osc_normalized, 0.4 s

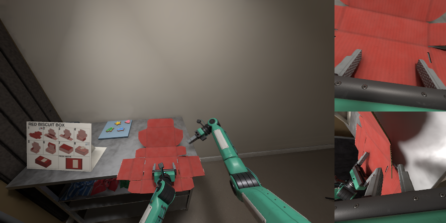R 685 -229 944, -12 80 -58, 46 -47 -75, 29. L 569 -36 877, 90 -5 -43, -5 -100 0, 108. Base. Camera 139 -11 1544, 85 -9 -52, -11 -99 0

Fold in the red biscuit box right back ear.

[-0.048, 0.006, 0.057, -0.050, -0.213, 0.224, 0.34, 0.000, 0.000, 0.000, 0.000, 0.000, 0.000, -0.97, 0.000, 0.000, 0.000]
